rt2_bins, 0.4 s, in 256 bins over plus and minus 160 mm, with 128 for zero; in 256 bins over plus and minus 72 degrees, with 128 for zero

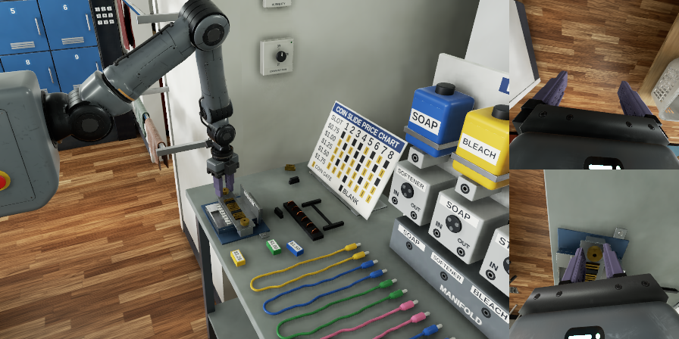R 147 -595 58, 0 0 -100, 39 -92 0, 34. L 579 58 33, 0 0 -100, 0 100 0, 94. Base. Camera -916 -289 786, 80 -31 -51, -37 -93 -1

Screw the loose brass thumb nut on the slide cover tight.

0 128 128 128 128 128 148 254 128 128 128 128 128 128 0 128 128 128
